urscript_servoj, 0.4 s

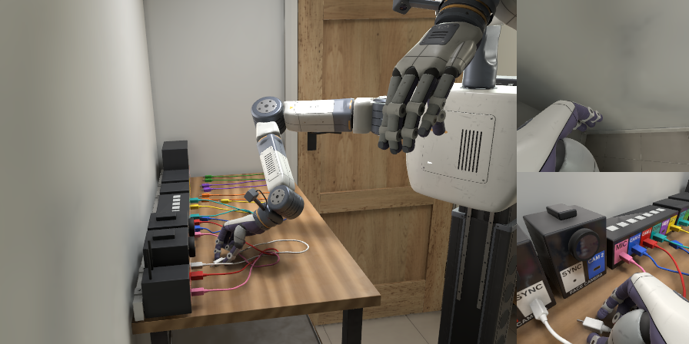R joints 90 58 -125 115 -152 85 -2, 543 -379 17, 60 1 -80, 3 -100 0, 11, tips 16 28 125, 15 64 126, 7 43 74, -10 40 66, -21 39 60. L joints 111 35 -71 85 76 -98 47, 601 170 433, 0 0 -100, -100 0 0, 96, tips 15 12 123, 21 -106 124, 4 -106 125, -13 -107 122, -28 -104 102. Torso joints 694. Base. Camera 1104 463 551, -61 -74 -29, -77 64 -2
servoj([1.5736, 1.0166, -2.1739, 2.0048, -2.6552, 1.4823, -0.0419]) # right
rq_move(226) # right
set_thumb([0.016, 0.028, 0.125]) # right
set_index([0.015, 0.064, 0.126]) # right
set_middle([0.007, 0.043, 0.074]) # right
set_ring([-0.010, 0.040, 0.066]) # right
set_little([-0.021, 0.039, 0.060]) # right
servoj([1.9447, 0.6089, -1.2450, 1.4814, 1.3326, -1.7139, 0.8195]) # left
rq_move(0) # left
set_thumb([0.015, 0.012, 0.123]) # left
set_index([0.021, -0.106, 0.124]) # left
set_middle([0.004, -0.106, 0.125]) # left
set_ring([-0.013, -0.107, 0.122]) # left
set_little([-0.028, -0.104, 0.102]) # left
set_torso([0.694])
set_base([0.000, 0.000, 0.0000])

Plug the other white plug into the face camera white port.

servoj([1.5614, 1.0094, -2.1747, 1.9904, -2.6608, 1.4735, -0.0347]) # right
rq_move(255) # right
set_thumb([0.015, 0.035, 0.124]) # right
set_index([0.017, 0.052, 0.125]) # right
servoj([1.9443, 0.6063, -1.2459, 1.4783, 1.3318, -1.7132, 0.8187]) # left
